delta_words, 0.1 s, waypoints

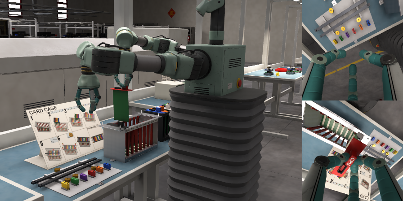R -127 248 1602, 1 100 -1, -58 0 -82, 7, tips 0 -15 145, 4 8 142, -5 8 142. L -256 312 1346, 0 100 0, 56 0 83, 34, tips 0 25 147, 21 -12 147, -22 -12 147. Base. Camera 627, 0 20 98, 100 -2 0

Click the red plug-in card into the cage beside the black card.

R right 1 down 4 away 2 tipaway 1 ccw 1 tipleft 2 open 39t500539468i466474456m535474456 L right 0 tipaway 0 open 1t500500500i500500500m500500500 B500500500
